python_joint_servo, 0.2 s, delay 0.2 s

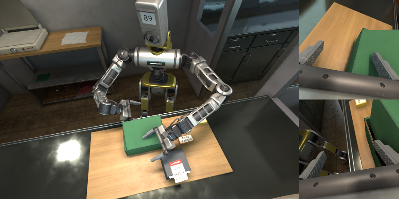R joints 49 33 -37 97 -69 92 -54, 395 -60 1030, -34 78 -53, 93 35 -8, 109. L joints 86 34 -87 79 -69 37 -27, 604 31 1041, 39 -73 -56, -87 -49 3, 110. Torso joints 421. Base. Camera 848 100 1731, -62 -13 -78, -16 99 -4
right.servo_j([0.860, 0.583, -0.649, 1.693, -1.201, 1.601, -0.942])
right.gripper.move(0.109)
left.servo_j([1.503, 0.598, -1.526, 1.386, -1.212, 0.649, -0.464])
left.gripper.move(0.110)
torso.move(0.421)
base.move(0.000, 0.000, 0.000)

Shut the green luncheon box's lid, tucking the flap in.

right.servo_j([0.863, 0.581, -0.648, 1.688, -1.201, 1.601, -0.944])
right.gripper.move(0.110)
left.servo_j([1.501, 0.590, -1.549, 1.382, -1.247, 0.636, -0.460])
